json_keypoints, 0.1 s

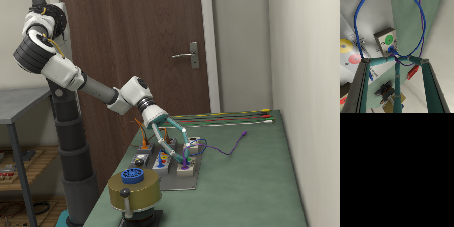R 495 -588 60, 47 -57 -68, 37 -57 74, 12, tips 0 -16 199, 9 5 198, -9 6 198. Base. Camera 516 -1955 664, -3 95 -31, 99 0 -11
{"arm": {"points": [438.9, -519.9, 141.3, 489.5, -578.9, 48.6, 501.4, -596.9, 72.0], "thumb": [0.0, -15.8, 199.3], "index": [9.4, 4.8, 198.3], "middle": [-8.6, 6.3, 198.4]}, "base": [0.0, 0.0, 0.000]}

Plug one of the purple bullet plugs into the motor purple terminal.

{"arm": {"points": [442.1, -520.3, 138.9, 494.7, -582.6, 50.3, 502.2, -594.0, 65.0], "index": [1.0, 2.3, 195.7], "middle": [-0.3, 3.4, 195.7]}, "base": [0.1, 0.0, 0.000]}
